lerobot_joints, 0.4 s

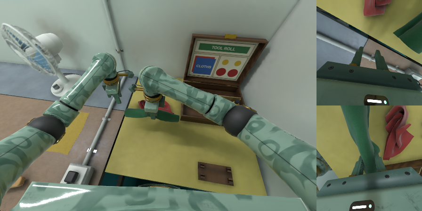R joints 60 2 -69 85 98 -129 33, 433 39 898, 0 0 -100, 100 -10 0, 30. L joints 48 23 -35 82 91 -134 -1, 528 226 878, -1 0 -100, -99 -16 1, 35. Torso joints 354. Base. Head 3 54. Camera 134 5 1380, 58 3 -81, 5 -100 0
{"right_j1.pos": 60.4, "right_j2.pos": 1.8, "right_j3.pos": -68.6, "right_j4.pos": 84.5, "right_j5.pos": 97.7, "right_j6.pos": -128.9, "right_j7.pos": 33.0, "right_grip.pos": 27, "left_j1.pos": 47.8, "left_j2.pos": 23.0, "left_j3.pos": -35.2, "left_j4.pos": 81.8, "left_j5.pos": 90.6, "left_j6.pos": -134.4, "left_j7.pos": -1.5, "left_grip.pos": 32, "t1.pos": 354.1, "forward.pos": 0.0, "left.pos": 0.0, "turn_left.pos": 0.0, "pan.pos": 2.9, "tilt.pos": 54.4}

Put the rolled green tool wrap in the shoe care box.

{"right_j1.pos": 60.5, "right_j2.pos": 1.9, "right_j3.pos": -68.6, "right_j4.pos": 84.7, "right_j5.pos": 97.8, "right_j6.pos": -129.0, "right_j7.pos": 33.2, "right_grip.pos": 22, "left_j1.pos": 47.7, "left_j2.pos": 23.1, "left_j3.pos": -35.2, "left_j4.pos": 82.0, "left_j5.pos": 90.7, "left_j6.pos": -134.5, "left_j7.pos": -1.3, "left_grip.pos": 32, "t1.pos": 354.1, "forward.pos": 5.6, "left.pos": -0.1, "turn_left.pos": 0.0, "pan.pos": 3.1, "tilt.pos": 54.4}
